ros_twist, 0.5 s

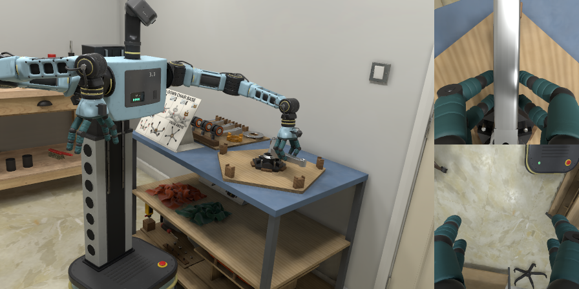R 324 -401 1044, 0 0 -100, 0 100 0, 112, tips 19 -66 131, 19 66 131, -19 66 131, -19 -66 131. L 598 386 873, 12 -7 -99, -53 -85 0, 24, tips 19 20 130, 19 -20 131, -19 -21 130, -19 21 131. Base. Camera 1182 -1048 1398, -53 79 -31, 82 57 7

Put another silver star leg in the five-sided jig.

right_twist: {linear: {x: 0.000, y: 0.000, z: 0.000}, angular: {x: 0.00, y: 0.00, z: 0.00}}
right_gripper: {position: 0.112}
right_thumb: {thumb_x: 0.000, thumb_y: 0.000, thumb_z: 0.000}
right_index: {index_x: 0.000, index_y: 0.000, index_z: 0.000}
right_middle: {middle_x: 0.000, middle_y: 0.000, middle_z: 0.000}
right_ring: {ring_x: 0.000, ring_y: 0.000, ring_z: 0.000}
left_twist: {linear: {x: 0.000, y: 0.000, z: -0.028}, angular: {x: 0.00, y: 0.00, z: 0.00}}
left_gripper: {position: 0.009}
left_thumb: {thumb_x: 0.000, thumb_y: 0.003, thumb_z: 0.001}
left_index: {index_x: 0.000, index_y: 0.000, index_z: 0.000}
left_middle: {middle_x: 0.000, middle_y: 0.000, middle_z: 0.000}
left_ring: {ring_x: 0.000, ring_y: -0.001, ring_z: -0.003}
cmd_vel: {linear: {x: 0.000, y: 0.000}, angular: {z: 0.000}}
